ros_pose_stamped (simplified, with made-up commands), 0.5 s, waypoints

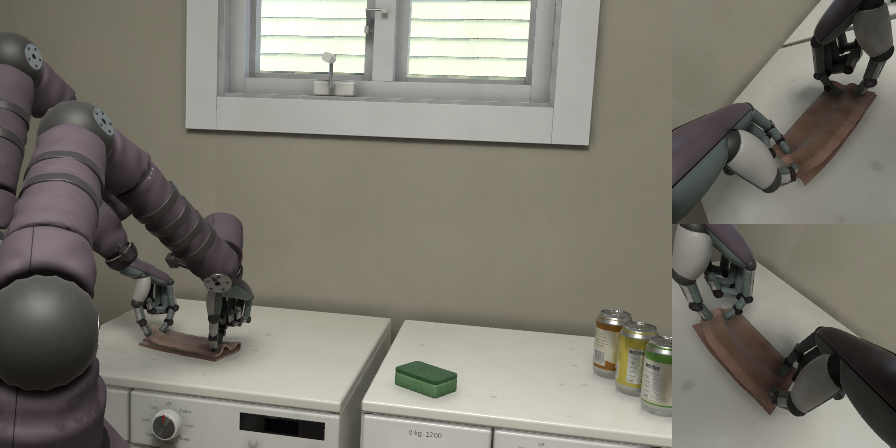R 507 338 28, -8 7 -99, 68 74 0, 5, tips 15 28 140, 16 61 141, 7 35 77, -9 32 67, -22 32 60. L 434 476 29, 1 -10 -99, -99 -13 0, 5, tips 15 -28 140, 15 -59 140, 7 -35 77, -9 -33 68, -22 -32 61. Camera -119 -981 467, 56 82 -14, 83 -56 4
right_pose: {position: {x: 0.5065, y: 0.3385, z: 0.0283}, orientation: {x: -0.363, y: -0.930, z: -0.019, w: 0.051}}
right_gripper: {position: 0.0051}
right_thumb: {thumb_x: 0.0152, thumb_y: 0.0281, thumb_z: 0.1396}
right_index: {index_x: 0.0156, index_y: 0.0609, index_z: 0.1406}
right_middle: {middle_x: 0.0069, middle_y: 0.0354, middle_z: 0.0774}
right_ring: {ring_x: -0.0089, ring_y: 0.0325, ring_z: 0.0674}
right_little: {little_x: -0.0223, little_y: 0.0317, little_z: 0.0605}
left_pose: {position: {x: 0.4340, y: 0.4757, z: 0.0289}, orientation: {x: 0.752, y: -0.657, z: 0.040, w: 0.035}}
left_gripper: {position: 0.0048}
left_thumb: {thumb_x: 0.0151, thumb_y: -0.0275, thumb_z: 0.1395}
left_index: {index_x: 0.0153, index_y: -0.0592, index_z: 0.1403}
left_middle: {middle_x: 0.0069, middle_y: -0.0354, middle_z: 0.0774}
left_ring: {ring_x: -0.0089, ring_y: -0.0328, ring_z: 0.0679}
left_little: {little_x: -0.0224, little_y: -0.0324, little_z: 0.0606}

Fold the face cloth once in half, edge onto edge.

right_pose: {position: {x: 0.5002, y: 0.3027, z: 0.1155}, orientation: {x: -0.363, y: -0.930, z: -0.019, w: 0.050}}
right_gripper: {position: 0.0193}
right_thumb: {thumb_x: 0.0152, thumb_y: 0.0165, thumb_z: 0.1396}
right_index: {index_x: 0.0151, index_y: 0.0673, index_z: 0.1406}
right_middle: {middle_x: 0.0069, middle_y: 0.0354, middle_z: 0.0795}
right_ring: {ring_x: -0.0089, ring_y: 0.0325, ring_z: 0.0706}
right_little: {little_x: -0.0223, little_y: 0.0318, little_z: 0.0625}
left_pose: {position: {x: 0.4012, y: 0.4905, z: 0.1160}, orientation: {x: 0.752, y: -0.657, z: 0.039, w: 0.034}}
left_gripper: {position: 0.0197}
left_thumb: {thumb_x: 0.0151, thumb_y: -0.0165, thumb_z: 0.1396}
left_index: {index_x: 0.0153, index_y: -0.0672, index_z: 0.1403}
left_middle: {middle_x: 0.0069, middle_y: -0.0354, middle_z: 0.0795}
left_ring: {ring_x: -0.0088, ring_y: -0.0316, ring_z: 0.0702}
left_little: {little_x: -0.0225, little_y: -0.0313, little_z: 0.0627}
